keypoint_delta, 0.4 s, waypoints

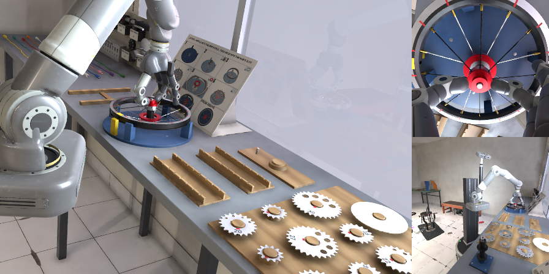R -110 456 1357, -2 100 2, 55 0 83, 34, tips 0 -30 158, 30 94 176, 0 26 160, -30 95 176. Base. Camera 552, 6 38 92, 99 -15 0

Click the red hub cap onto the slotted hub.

R500500500495500493505501507t500495500i500500500m500505500r500500500 B500500500
